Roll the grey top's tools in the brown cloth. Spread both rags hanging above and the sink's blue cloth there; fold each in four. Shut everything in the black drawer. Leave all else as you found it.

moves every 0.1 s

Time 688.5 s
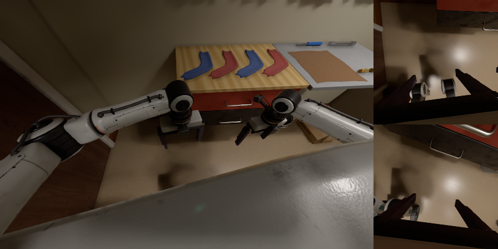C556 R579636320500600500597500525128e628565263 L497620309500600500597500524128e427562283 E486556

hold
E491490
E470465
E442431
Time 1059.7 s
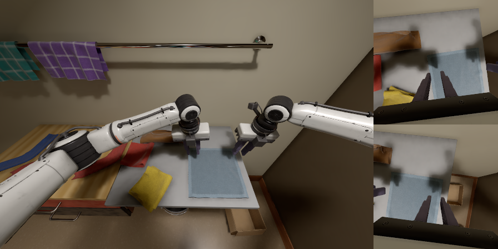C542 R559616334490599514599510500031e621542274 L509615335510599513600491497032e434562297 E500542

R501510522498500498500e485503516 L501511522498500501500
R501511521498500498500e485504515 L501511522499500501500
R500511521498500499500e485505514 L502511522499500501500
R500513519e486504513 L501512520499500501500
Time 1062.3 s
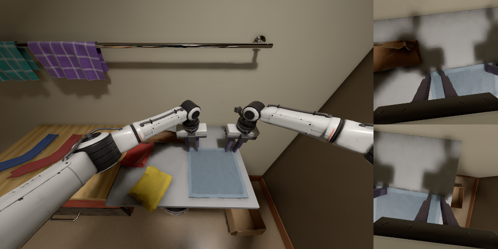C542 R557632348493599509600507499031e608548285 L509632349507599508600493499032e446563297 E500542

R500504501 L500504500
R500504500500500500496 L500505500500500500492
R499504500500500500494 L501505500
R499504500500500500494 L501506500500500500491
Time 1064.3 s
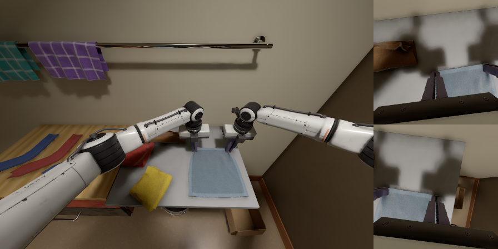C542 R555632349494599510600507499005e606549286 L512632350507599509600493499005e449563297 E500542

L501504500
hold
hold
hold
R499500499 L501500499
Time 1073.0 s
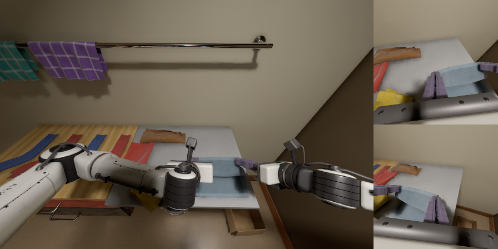C542 R553611319465568564593526524005e638542238 L510611320518572567598488487004e425569293 E500542

R500506490500499501500 L500506490
R500506490 L500506491501500500500
R500506491500499501500 L500506491
R500506491 L500506490
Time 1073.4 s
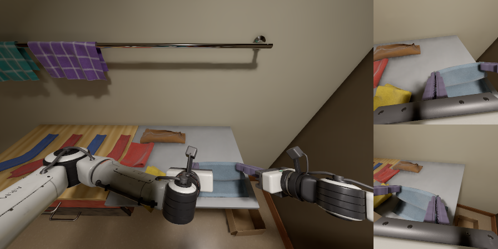C542 R553614315463567564593527525005e638542235 L510614316518571568598488487004e426571292 E500542

R500506490501499501500 L500506490
R500506491 L500506491
R500503495 L500503495
hold
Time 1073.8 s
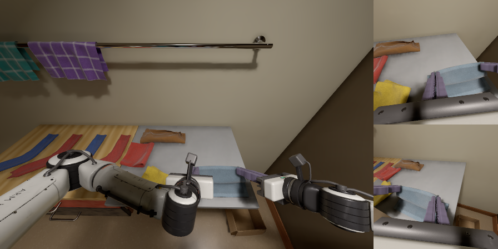C542 R553615312462566564592528526005e638541233 L510615313518571568598488487004e427573291 E500542

R500500500
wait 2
R500498501502499500500 L500499501502501500500
R500497502504499500500 L500497502504503500500
R501495503505499499500 L499494502506506499500
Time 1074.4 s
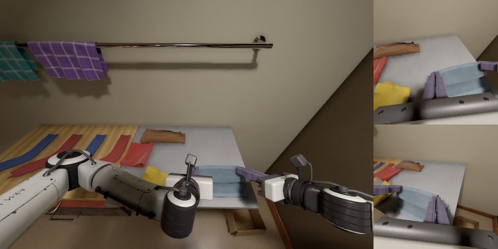C542 R553615312461564566592527528005e638541232 L510615313519569569598488484004e426573291 E500542

R501493503507498499500 L499492503507508499500e486491501
R500492503508498500500 L499492504508508499500e485490501
R500491503509498500500 L500491504509509499500e484491500
R501491504509498499500 L499491504509509499500e482491499
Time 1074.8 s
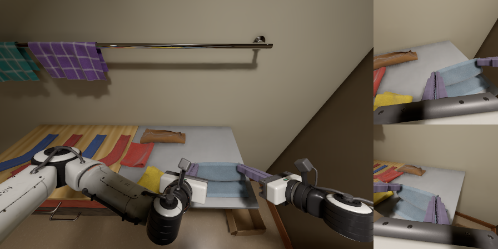C542 R554611314460557572592522533005e639541230 L510611315530560574595489471004e420569291 E500542

R501491504509498499500 L499491504509509499500
R501491504509498499500 L499490503509509498500
R501491504509498499500 L499491503509509498500
R501491504509498499500 L499492503509509499500
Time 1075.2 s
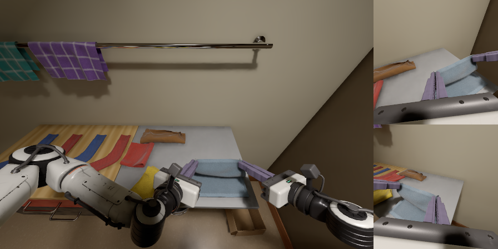C542 R554607316458547578591516539005e639540229 L509607316541549577590492457004e411566289 E500542

R501492503508498499500 L500492503508508499500
R501493503506499499500 L500493502506506499500
R500495502504499500500 L499496501504504500500
R500498501502499500500 L500498501502502500500
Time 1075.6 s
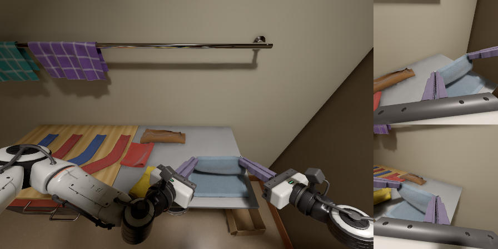C542 R554604317457540581590511542005e639540228 L509604317549541577585496448004e406564288 E500542

R500500500501500500500
L500500500
hold
hold
hold
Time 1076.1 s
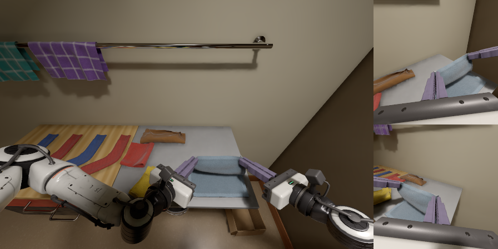C542 R554604317457539581590511542005e639540228 L509604317549540577585496447004e405564288 E500542

R501500504499500500500 L500501503
R501501508 L500502507499499501500e502496503
R500503512498501499500 L499503512498497501500e504494505
R501504515497502499500 L500503514497497501500
